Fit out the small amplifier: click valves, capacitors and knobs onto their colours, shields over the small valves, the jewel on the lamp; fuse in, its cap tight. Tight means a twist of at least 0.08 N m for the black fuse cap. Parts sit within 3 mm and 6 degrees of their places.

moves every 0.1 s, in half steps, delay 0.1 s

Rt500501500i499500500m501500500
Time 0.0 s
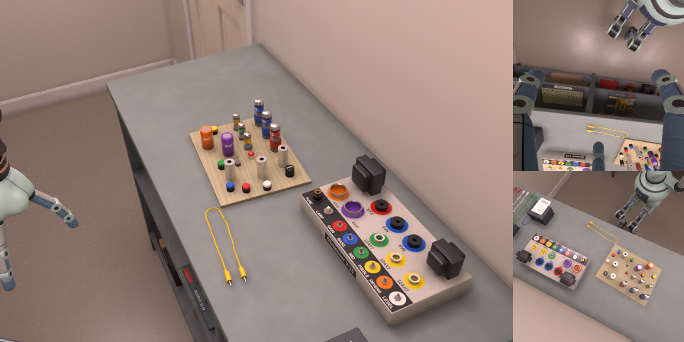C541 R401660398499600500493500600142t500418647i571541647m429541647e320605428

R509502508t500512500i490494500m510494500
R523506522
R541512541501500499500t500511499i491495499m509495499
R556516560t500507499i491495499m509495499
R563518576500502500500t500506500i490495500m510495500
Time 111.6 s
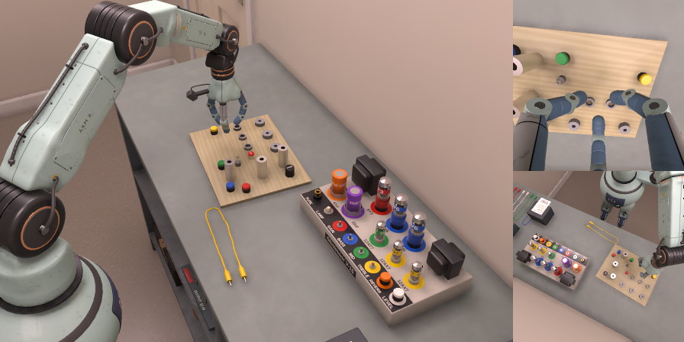C541 R470712551500600499505501600035t500474646i522513646m478513647e435609481

R444538580503490500500
R459548558
R478550534501498501500
R492532514
hold
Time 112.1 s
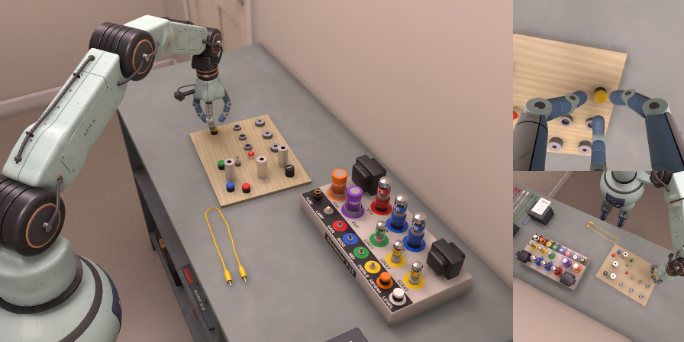C541 R459723567500600499499501600035t500474646i522513646m478513647e430626493

hold
hold
R501516501
R501530504
R500532503
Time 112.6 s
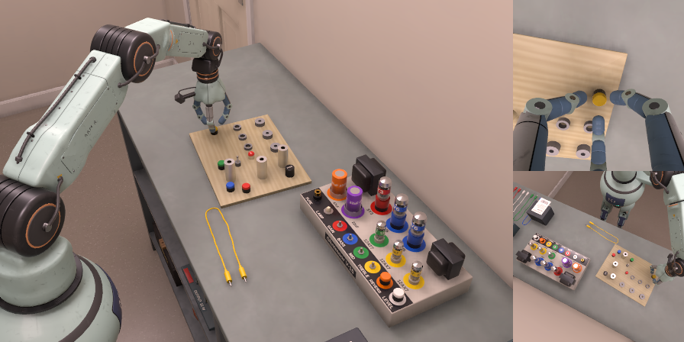C541 R459725567500600500499500600035t500474646i522513646m478513647e430626493

R501524501
R500514500
hold
hold
Rt500506500i495497500m505497500
Rt500512500i490494500m511494500
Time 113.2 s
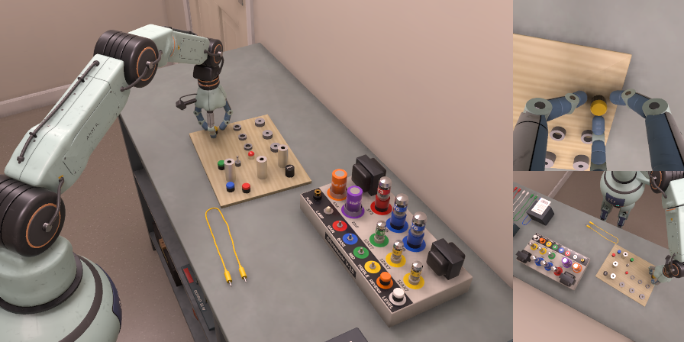C541 R459730567500600500499500600035t500474646i522513646m478513647e430630494

Ri490494500
Rt500503499i496498498m505497498
Rt500505497i492496495m509495495
Rt500509495i487493492m513492492
R501496499
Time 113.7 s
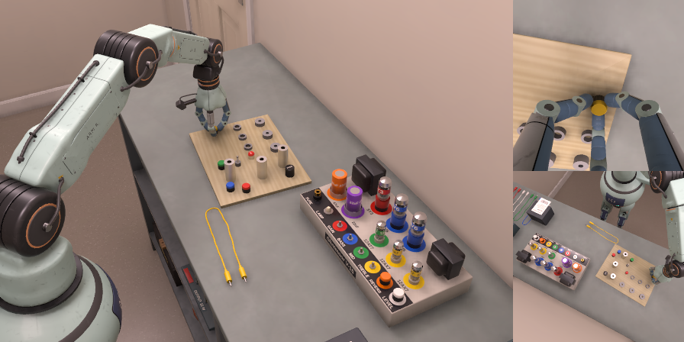C541 R459730567500600500499500600017t500483646i515508646m486508646e430630494

R504480496t500509496
R508460489
R522446466500504500500
R539442443500510500500
R552450428500512500500
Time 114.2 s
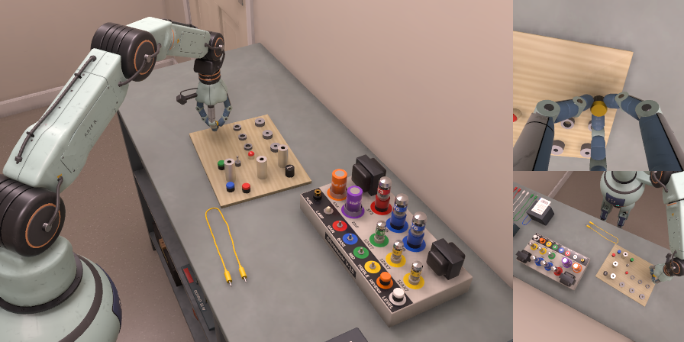C541 R463721562500600500501500600016t500484646i514508645m486507646e432619489

R557462419500514500500
R559474415497516500500
R560482413497518500500
R563488413499518499500
R562492415500520500500
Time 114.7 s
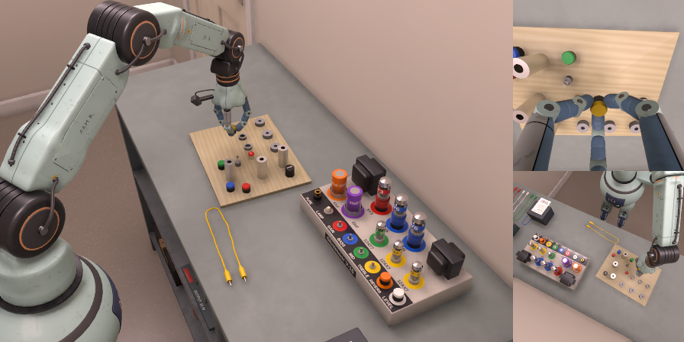C541 R477713542500600500514500599016t500484646i514508645m486507646e437607477

R560494413500520500500
R562498412499522501500
R562500412497522500500
R562500415499522499500
R560500413499522499500i489493495
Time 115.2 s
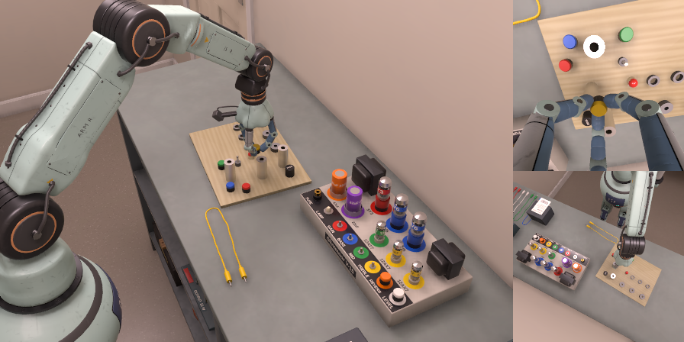C541 R494712519500600500533500594016t500484646i514508645m486507646e445600465

R560500413500524500500
R563498413500524500500
R562500412499524499500
R562500412499524499500
R560500413500522500500
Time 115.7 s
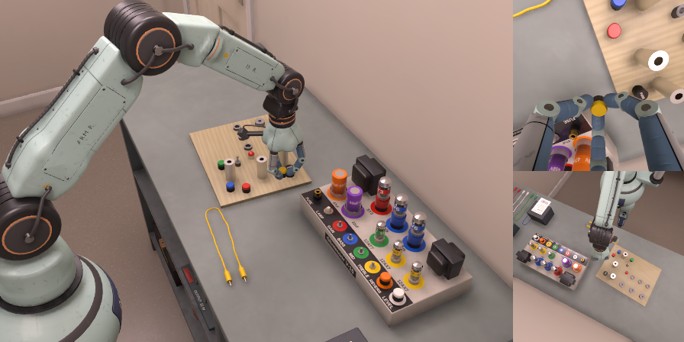C541 R510711495500600500553500585016t500484646i515508646m486507646e452598454

R560500413499522501500
R560500413497522500500
R563500413499520499500
R562500412500520500500
R562500412500520500500
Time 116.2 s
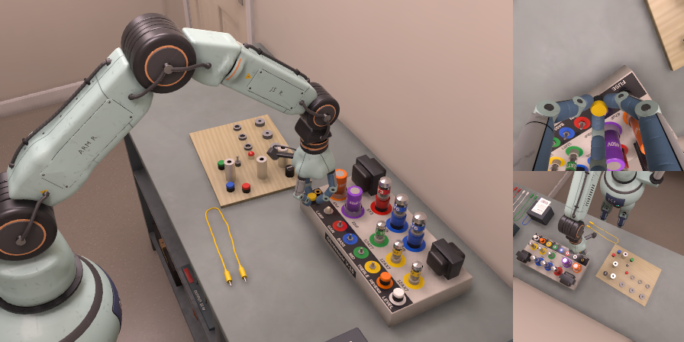C541 R527711472500600500569500572016t500484646i515508646m486507646e460600443

R562500412499518499500
R562500412499516499500
R560500413499514499500
R560500413500514500500
R559502418500512500500
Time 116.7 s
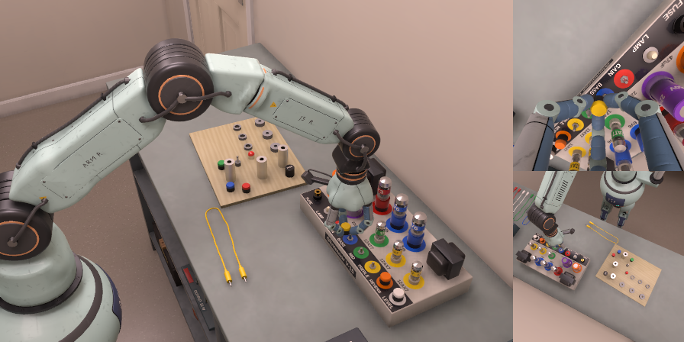C541 R545711446500600500581500559016t500484646i515508646m486507646e471609429

R549510430
R536514449
R518510476
hold
R500500500
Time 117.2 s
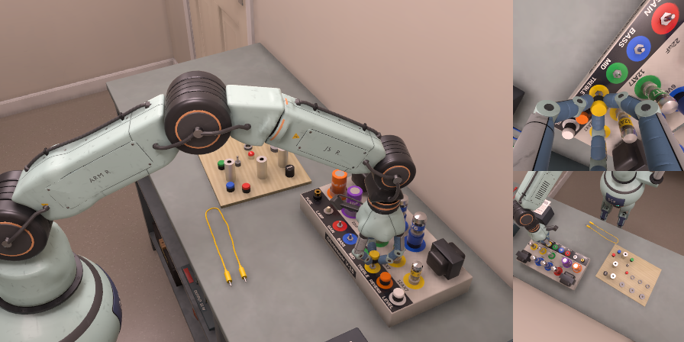C541 R554713432499600500583501556016t500484646i515508646m486507646e476615424

R500500500499500499500
R500500500
hold
hold
R500508503
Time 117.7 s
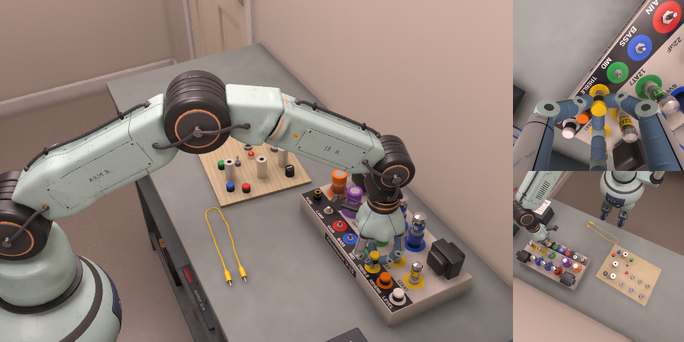C541 R554713432500600500583500556016t500484646i515508646m486507646e475615424

R500516503
R500518503497500500500
R501516501
R500516500500500500500
R500516500t500507497i491495496m509496496
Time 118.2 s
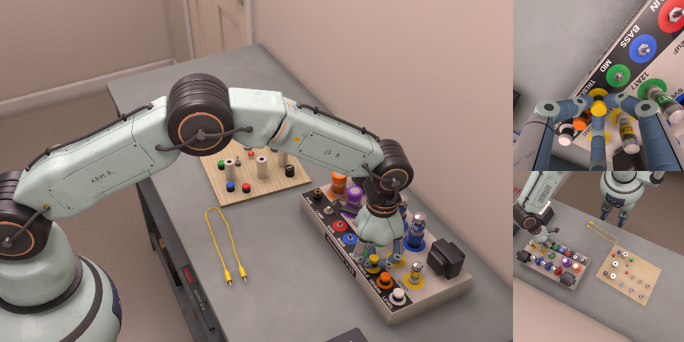C541 R555717433500600498583501556016t500484646i515507646m486507646e476617425

R500512500t500502499i497498499m503499499
Rt500499500i501501500m499500500
Rt500497500i503502500m497502500
Rt500495500i504503500m496502500
Rt500496500i503502500
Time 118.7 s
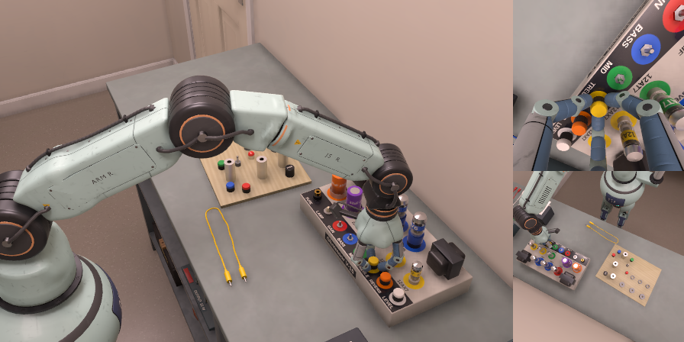C541 R554719433500600499583501556022t500481646i517509646m484509646e477618425

Rm496502500
Rt500498500i501501500m497502500
R500496500i501501500
R500476500t500499501
R500460500t500499501
R499468499
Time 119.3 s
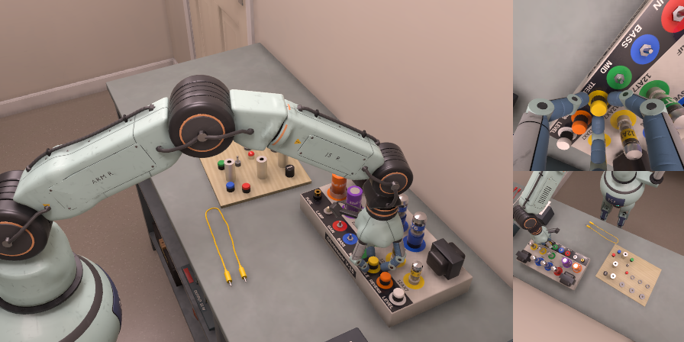C541 R555717433500600499583501556029t500477646i520511646m480511646e476617425

hold
hold
Rt500505500i496498501m505498501
Ri492496501m508496501
Rt500506500i496498500m504498500
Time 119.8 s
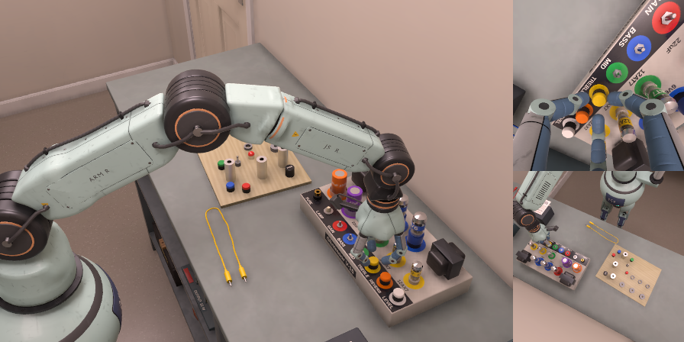C541 R554713433500600499583501556026t500479647i519510647m482510647e475615425

Rt500506500i494497500m505497500
Rt500502500i497498499m503498499
Rt500504498i492496497m508496497
R500502500t500503499i496498498m504498498
R500508500t500507497i493496496m507496496
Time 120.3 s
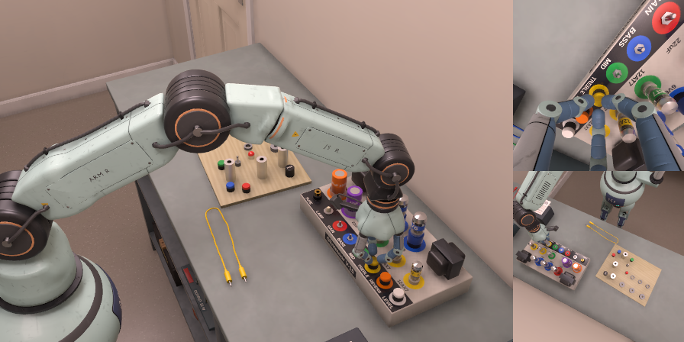C541 R554713433500600499583501556007t500486646i509505645m491505645e475615425

R501516501t500501500i499500500m500499500
R501520501t500499501i503502502m497502502
R500520500t500497502i505503503m495503503
R499526499t500497502i506505504m494504504
R500528500t500496503i507505505m493505505
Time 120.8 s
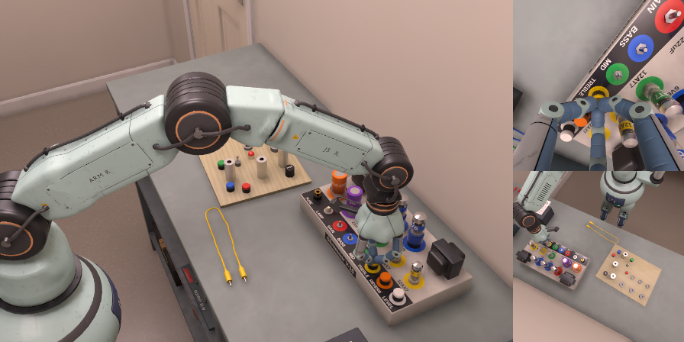C541 R555715433501600499583500556002t500489645i507503643m493503643e476616425

R500530500i508506505m492506505
Rt500495503i509507506
Rt500494503i510507506m490507506
Rt500493503i511508506
R501528501t500486503i518511506m483511506
R501512501t500484504i520513507m481512507
R497494503t500486503i522514507m479514507
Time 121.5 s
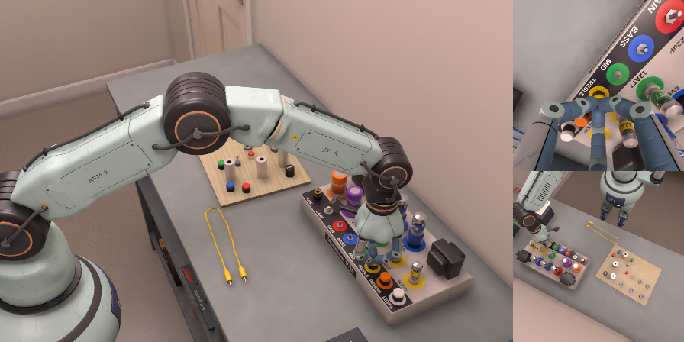C541 R554715433501600499583500556004t500487646i507504643m493504643e476616425

R489482514t500493499i528517506m473517506
R476474530t500498498i510506500m494503499
R455482551500498500500t500501498i498498497m503497497
R437494570i491494497m508494497
R427498580500498500500
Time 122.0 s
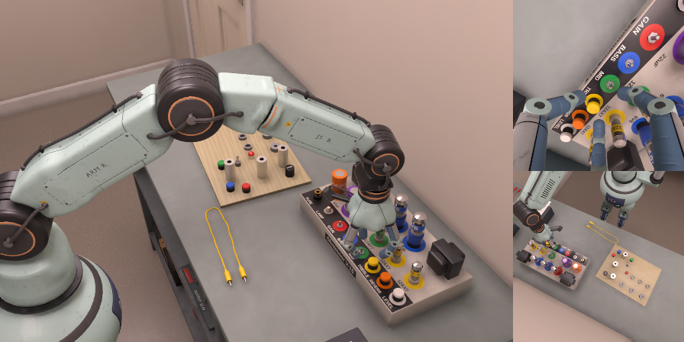C541 R549711439500600499583501556047t500473647i530518648m472517648e472610428

R427500580
R426500581501498501500
R427500580
R428500581501498501500
R428500581501496501500
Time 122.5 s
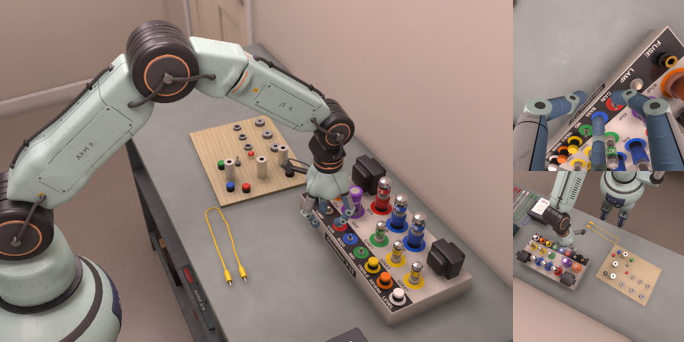C541 R529711460500600499582500558037t500474647i523513647m477513647e461599438

R427502580
R427500580
R427500580501498501500
R427500582501496501500
R427502580
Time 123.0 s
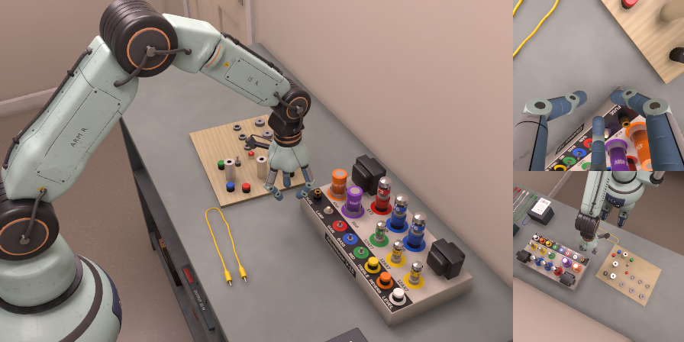C541 R510711482500600499580500559037t500474647i523513647m477513647e451594447

R427500580500498500500
R428500581500498500500
R428500581501498501500
R426502581501498501500
R426502581501498501500
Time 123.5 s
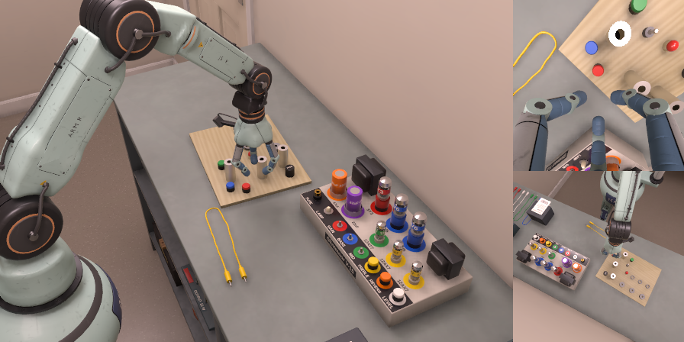C541 R490711504500600499579500561037t500474647i523513647m477513647e442592457

R428504581501498501500
R433506577
R441508563
R455508548
R476506527
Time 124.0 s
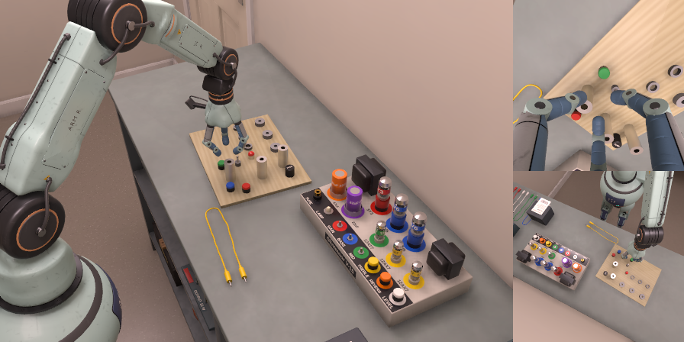C541 R471712525500600499578500562037t500474647i523513647m477513647e434595468

hold
hold
hold
R499520499
R499542499
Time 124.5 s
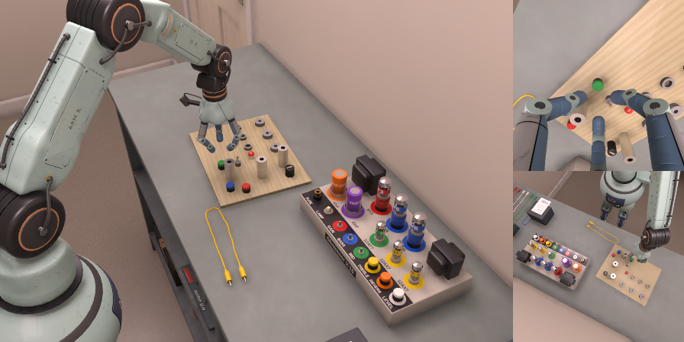C541 R468713528500600500578500562037t500474647i523513647m477513647e434596470

R499558499
R499564499
R499554499
R500538497
R501518499
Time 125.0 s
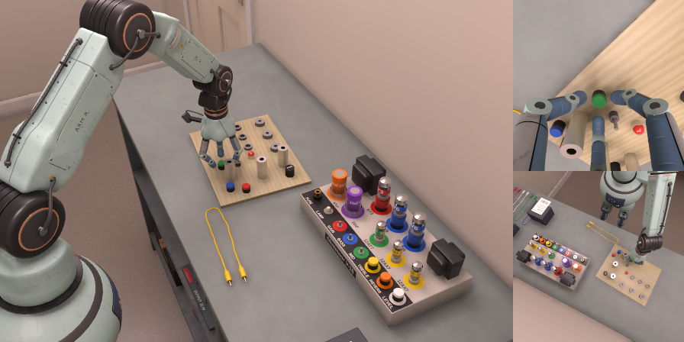C541 R468727528500600500578500562037t500474647i523513647m477513647e436603474

R500504500
hold
Rt500506500i495497500m505497500
Rt500512500i490494500m511494500
Rt500512500i490494500
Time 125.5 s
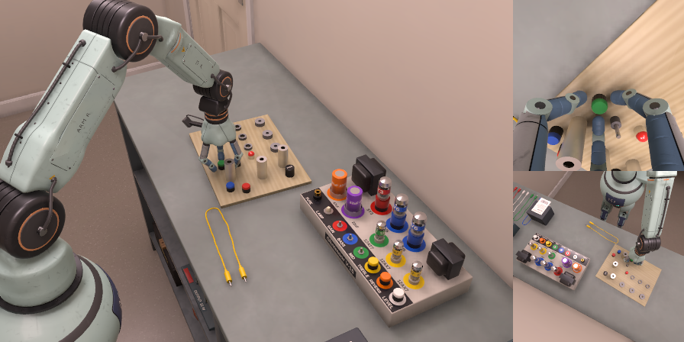C541 R468729527500600500578500562035t500475647i522513647m478513647e437604475

Rt500503499i496498498m504497498
Rt500505497i492495496m508495496
Rt500509494i487492492m513493492
R500498500t500511495i487492493m513493493
R500480500
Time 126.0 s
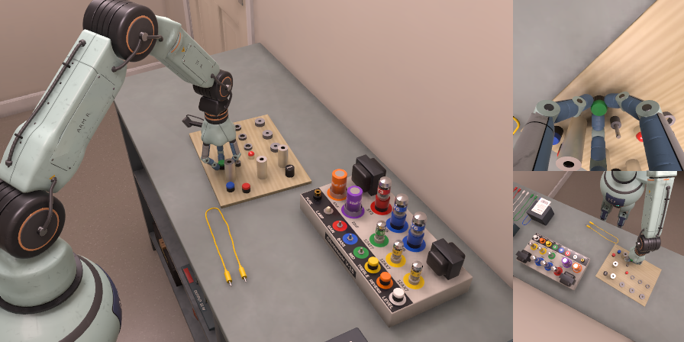C541 R468729527500600500578500562017t500484646i515508646m486508646e437604475

R501458499
R507432493t500509496
R515416482
R535424462
R553446443
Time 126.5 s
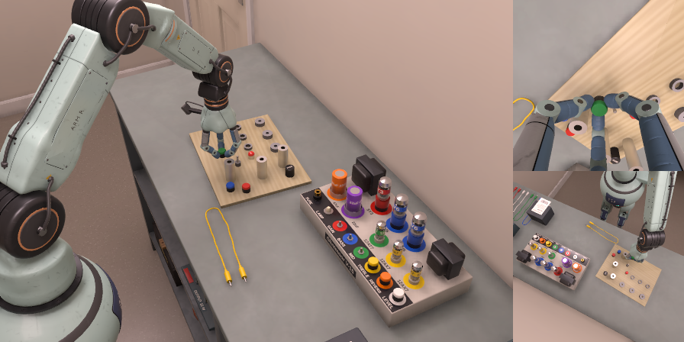C541 R469716526500600500578500562016t500485646i515508646m486508646e434596469

R566470433500502500500
R572490427
R574500425499504499500
R574500425
R572500425500504500500
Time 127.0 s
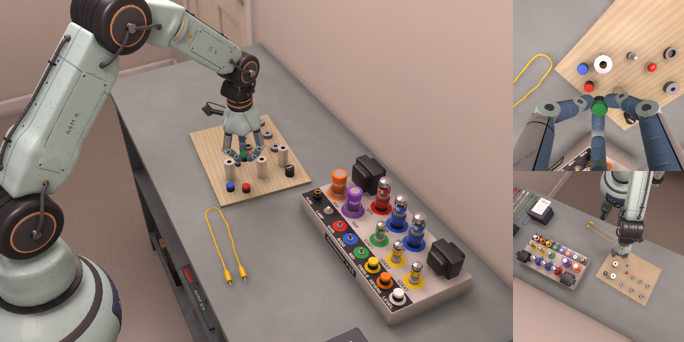C541 R487708508500600500579500561016t500485646i515508646m486508646e440591458

R572500425500504500500
R572500425499504499500
R572500427499504499500
R572500427499504499500
R570500426499504499500
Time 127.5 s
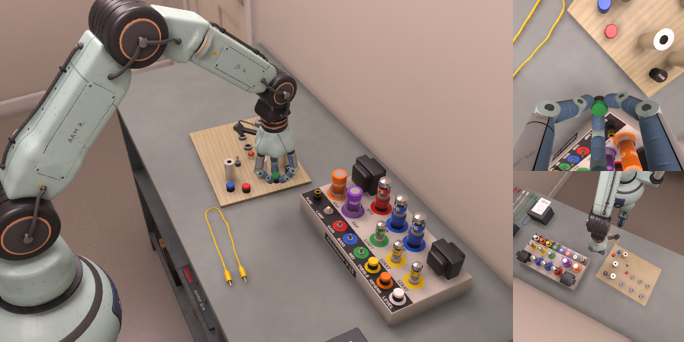C541 R506708488500600501582500558016t500485646i515508646m486508646e449592449

R572500425500504500500
R572500425500504500500
R572500425499504499500
R573500426499504499500
R573502426
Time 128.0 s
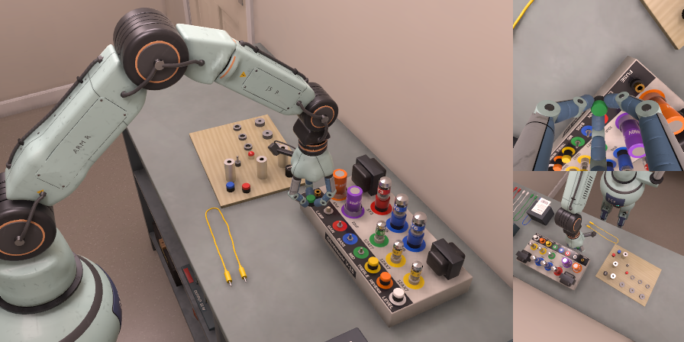C541 R526708467500600501584500555016t500485646i515508646m486508646e458597440

R572504425499502499500
R570506426499504499500
R567512429
R553520443
R537526463i488492494m511494495
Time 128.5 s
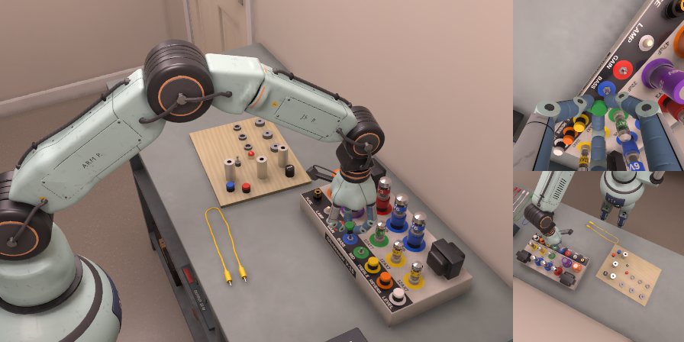C541 R545710447500600500585500553016t500485646i515508646m486508645e469607431

R517518483
R504506496
hold
hold
R500508500499500504500
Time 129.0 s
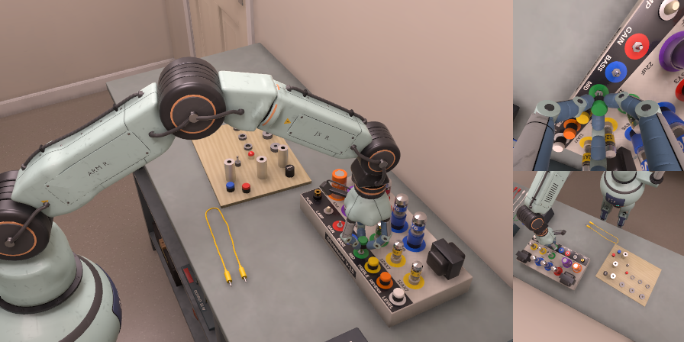C541 R550713442500600500585500553016t500485646i515508646m486508646e473612429

R500514500496500510500
R501518501
R501518501
R500518500
R500516500t500507497i490494495m509496496
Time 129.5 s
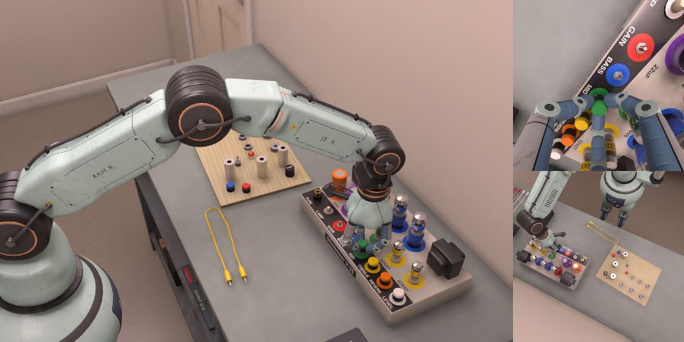C541 R550717442495600498585505552016t500484646i515508646m486507646e475616430

Rt500502499i497498499m503499499
Rt500499500i501501500m499501500
R500504500t500497500i503502500m497502500
Rt500495500i504502500m496502500
Rt500496500
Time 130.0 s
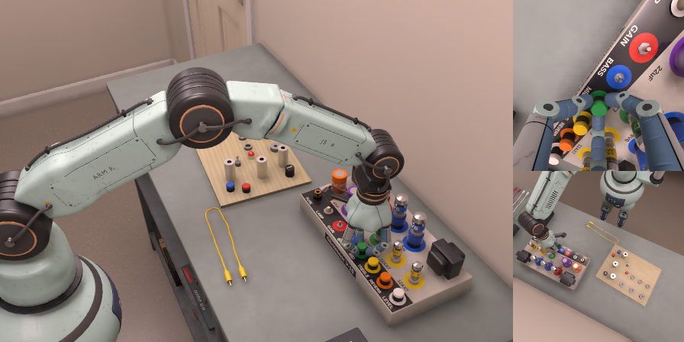C541 R550719442496600498585505552020t500483646i517509646m485508646e475617430

Rt500497500m497502500
Rt500498500i501501500m497502500
R500496500i501501500
R499478499
R496462499
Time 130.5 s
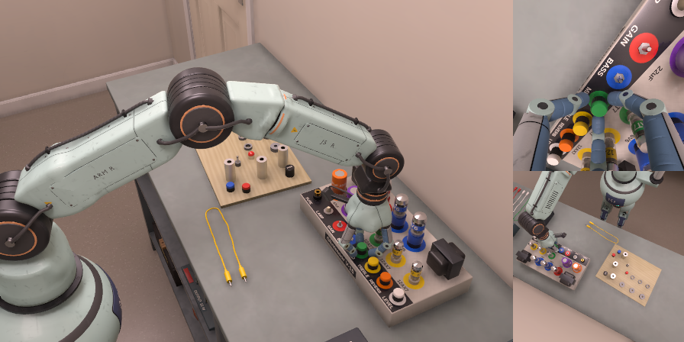C541 R550718442496600498585505552029t500478646i520511646m480511646e475617430

R496468499
R499490499499500501500t500499500
hold
Rt500504500i495498500m504498500
Rt500501500i498500499m501499499
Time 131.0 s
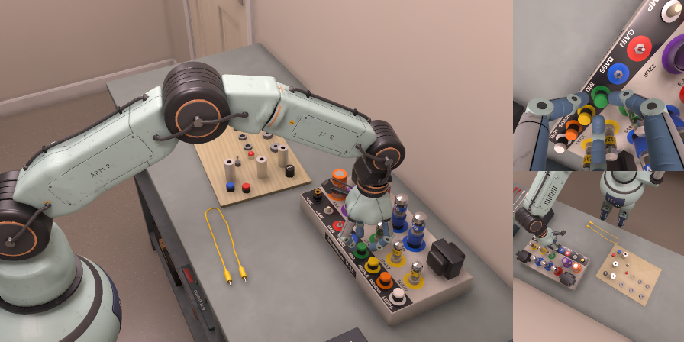C541 R549713442495600497585505552030t500477646i520511646m480511646e474614430

Rt500504499i494497498m506497498
Rt500503501i496498501m503498501
Rt500503501i498499501m502499501
Rt500503501i498499501m502499501
Rt500505500i497498500m504498500
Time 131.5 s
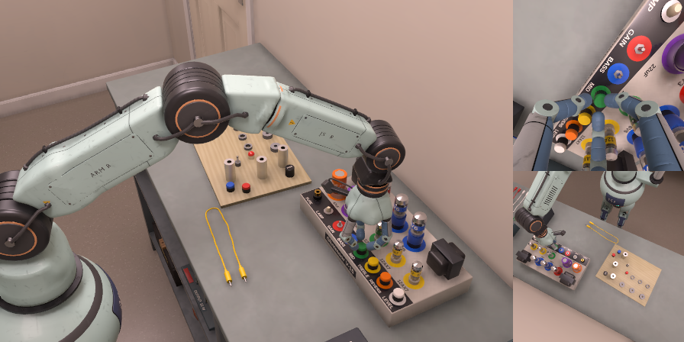C541 R549713442495600497585505552020t500482647i515509647m484509646e474614430

Rt500503498i496497498m504498498
Rt500507497i490494496m509495496
Rt500501499i498499499m502499499
Rt500504499i495497498m505497498
Rt500506498i493496496m507496496
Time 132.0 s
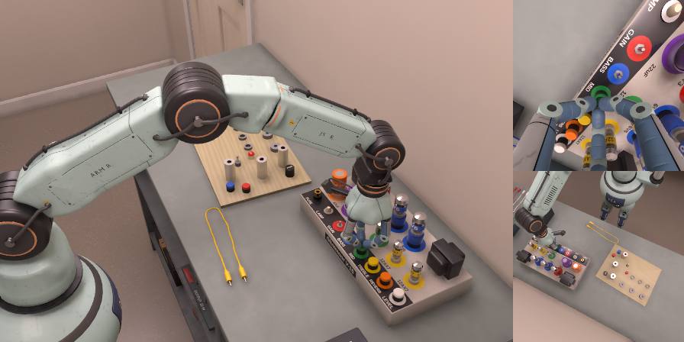C541 R549713442495600497585505552005t500488645i508505644m491505644e474614430

Rt500498501i501501501m498501501
Rt500501500i498499499m502499500
Rt500496502i505503503m496503503
R500508500t500498502m497502503
R500516500
R500520500
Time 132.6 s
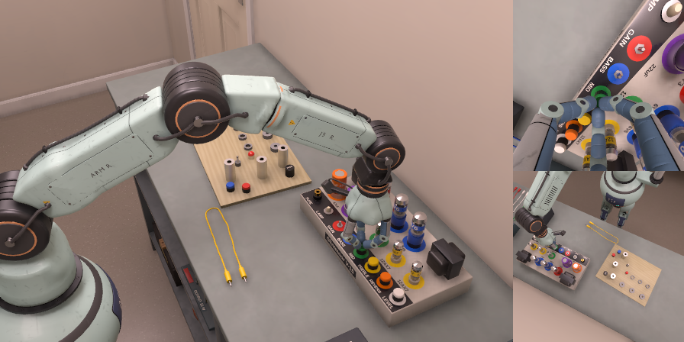C541 R549714442495600497585505552007t500488646i509505645m490506645e474615430

R499524501i502502501
R497528500m497502502
R497532500i503504502m497503502
R497532500i503505503m497504503
Ri503505504m496505504
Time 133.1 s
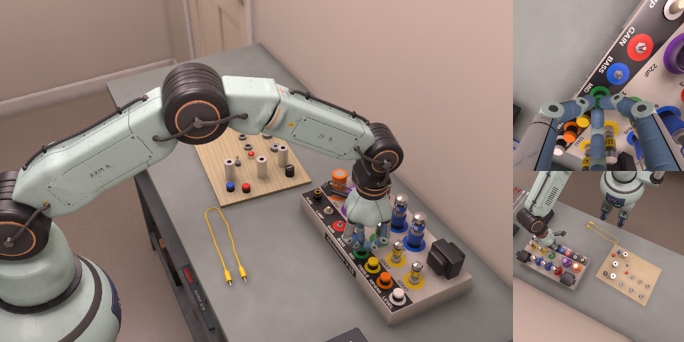C541 R550715442497600498585504552007t500487647i510504644m490504644e474615430

Rt500501499i503505503m497505503
Rt500505498i498501500m503501500
R496528499t500507497i495500499m505499499
R496512499t500503498i498501500m502501500
R496494501t500495500i504504502m497503502
R493484507t500490502i509506504m492505504
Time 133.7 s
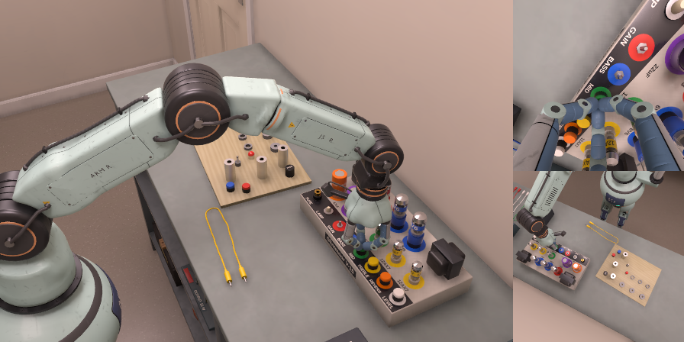C541 R549715442496600498585505552002t500491644i508504643m492504643e474615430

R486480511t500489502i510506503m491506503
R472482523500494500500t500488501i511506502m489507502
R461484534500486500500
R449488543500480500500
R447492546500478500500
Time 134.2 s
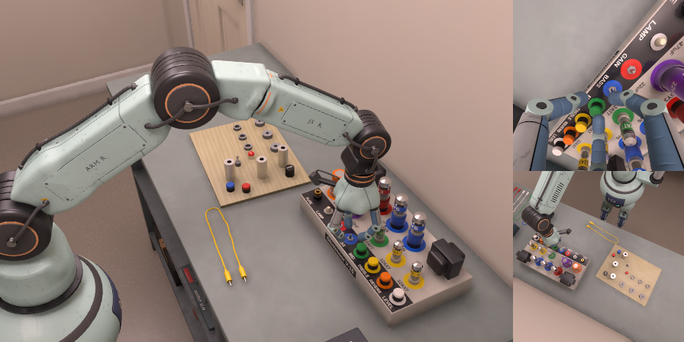C541 R542710448496600497581505558033t500475646i521512646m479512647e470609432

R444494548501478499500
R444496548503476500500
R444496546501474501500
R445498547500472500500
R444498548500470500500
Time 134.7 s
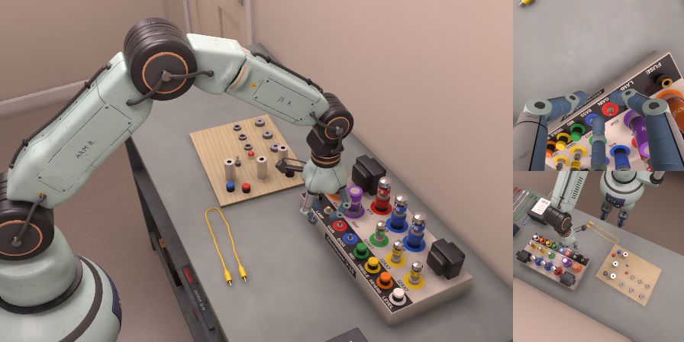C541 R526709462498600497564504577036t500474646i522513647m478513647e459598439

R444498548500468500500
R445498547501468499500
R444500546503468500500
R442500547501468501500
R444500548501468501500
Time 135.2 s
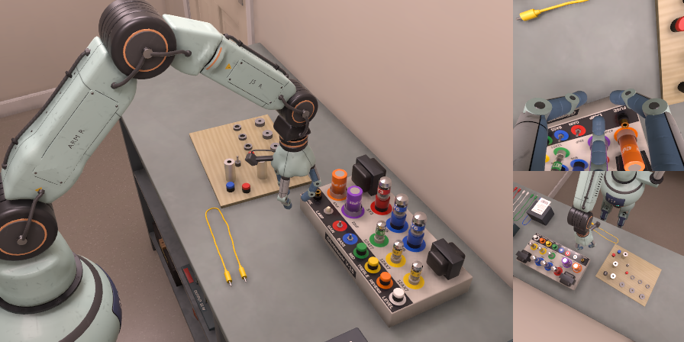C541 R512709474499600498541502591036t500474646i522513647m478513647e452593443

R444502548501468501500
R445502547501468499500
R445502547501470499500
R444502548501472501500
R445502547501472501500
